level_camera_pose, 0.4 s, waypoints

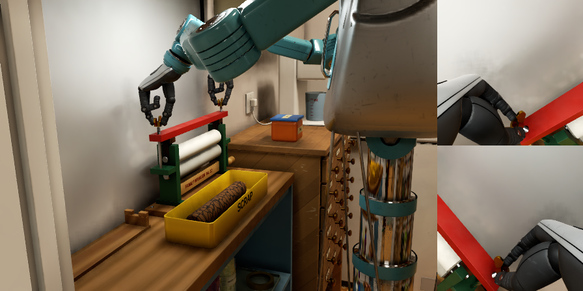R 2 166 1364, 0 100 0, -97 0 25, 4, tips 16 34 125, 16 61 126, 7 45 66. L -150 165 1020, 0 100 0, 97 0 -25, 4, tips 15 -33 124, 16 -61 125, 7 -44 66. Base. Camera 412, -1 22 98, 100 3 0
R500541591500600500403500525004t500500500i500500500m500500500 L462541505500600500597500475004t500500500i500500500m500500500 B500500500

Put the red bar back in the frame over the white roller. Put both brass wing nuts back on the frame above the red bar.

R501545591500600500403500525000t500504499i501495499m500500499 L462544505500600500597500475000t500497499i500503499
